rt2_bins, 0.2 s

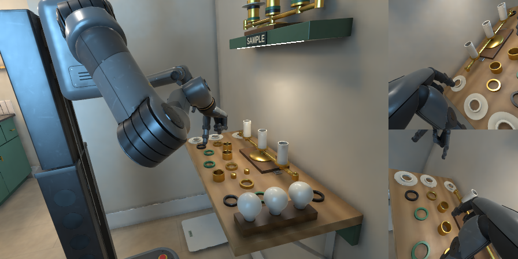R 410 -51 123, -1 2 -100, 84 54 0, 68, tips 17 -12 122, 29 101 125, 6 44 75, -13 40 67. L 485 247 152, 0 -2 -100, -89 46 -1, 68, tips 17 12 122, 29 -101 125, 6 -44 75, -13 -40 67. Base. Camera 124 -769 421, 27 91 -33, 95 -31 -9

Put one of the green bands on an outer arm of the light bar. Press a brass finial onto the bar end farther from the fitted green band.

0 124 129 119 141 133 105 123 128 135 128 128 125 127 128 128 128 128 128 128 122 109 122 120 135 123 123 128 121 128 128 131 127 128 128 128 128 128 127 128 128 128
